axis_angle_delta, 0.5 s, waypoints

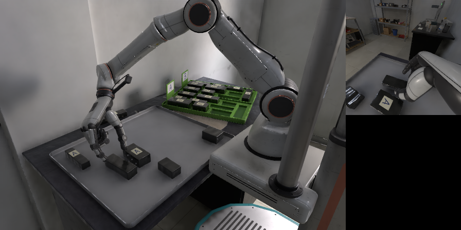R 434 393 77, -50 -7 -86, -13 99 0, 39, tips 22 25 177, 21 108 178, 9 62 105, -14 57 93, -31 55 84. Camera -192 732 573, 62 -63 -46, -71 -70 0

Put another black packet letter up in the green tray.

position: 0.5 -0.1 -1.0; gripper: 1.6; thumb: 0.0 1.2 -0.2; index: 0.2 -1.1 -0.2; middle: 0.0 0.0 -0.1; ring: 0.0 0.0 -0.1; little: 0.1 0.0 -0.1
